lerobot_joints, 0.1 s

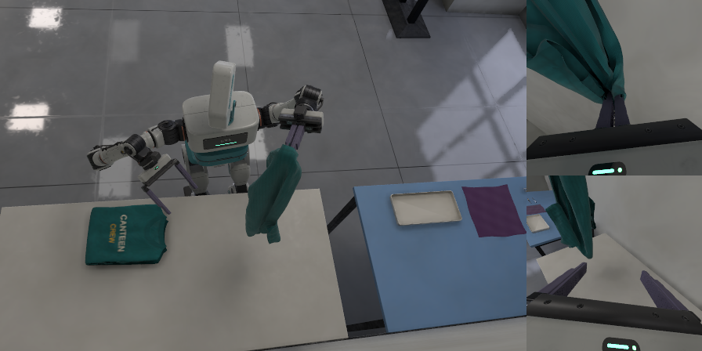R joints 111 70 -51 112 107 -86 19, 434 -240 1288, 67 47 -58, 57 -82 0, 128. L joints 156 18 -103 41 131 -43 -19, 537 78 1704, 81 -57 14, 50 80 34, 3. Torso joints 328. Base. Camera 969 -224 2587, -39 22 -90, 26 96 12
{"right_j1.pos": 110.9, "right_j2.pos": 69.7, "right_j3.pos": -51.5, "right_j4.pos": 112.0, "right_j5.pos": 107.1, "right_j6.pos": -86.2, "right_j7.pos": 18.5, "right_grip.pos": 100, "left_j1.pos": 156.1, "left_j2.pos": 18.2, "left_j3.pos": -102.9, "left_j4.pos": 41.2, "left_j5.pos": 130.9, "left_j6.pos": -42.8, "left_j7.pos": -18.7, "left_grip.pos": 3, "t1.pos": 328.1, "forward.pos": 0.0, "left.pos": 0.0, "turn_left.pos": 0.0}

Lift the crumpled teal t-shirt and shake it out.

{"right_j1.pos": 110.9, "right_j2.pos": 69.8, "right_j3.pos": -51.5, "right_j4.pos": 112.1, "right_j5.pos": 107.1, "right_j6.pos": -86.2, "right_j7.pos": 18.5, "right_grip.pos": 100, "left_j1.pos": 156.2, "left_j2.pos": 18.1, "left_j3.pos": -102.9, "left_j4.pos": 41.2, "left_j5.pos": 130.9, "left_j6.pos": -42.7, "left_j7.pos": -18.5, "left_grip.pos": 0, "t1.pos": 328.2, "forward.pos": 0.0, "left.pos": 0.0, "turn_left.pos": 0.0}
